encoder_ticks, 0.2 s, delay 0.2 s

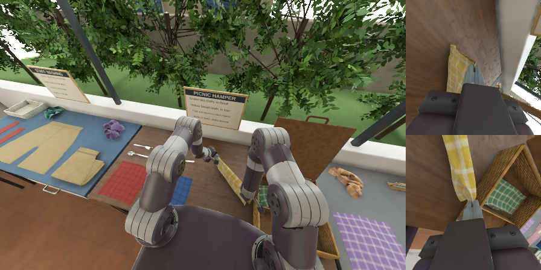R joints -18 41 31 123 36 -31 -63, 339 -170 159, 26 -23 -94, 69 -63 35, 3. L joints -4 55 26 89 -46 -33 101, 544 64 158, 49 -44 -76, 56 -51 66, 3. Torso joints 882. Base. Head 15 48. Camera 19 21 956, 64 17 -75, 26 -97 0
1844,2518,2403,3444,2457,1692,1327,3,2000,2671,2344,3060,1520,1668,3196,3,882,0,0,2048,2219,2595

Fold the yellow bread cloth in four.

1771,2564,2447,3407,2448,1663,1419,5,2038,2701,2393,3053,1551,1589,3111,6,882,0,0,2048,2218,2595
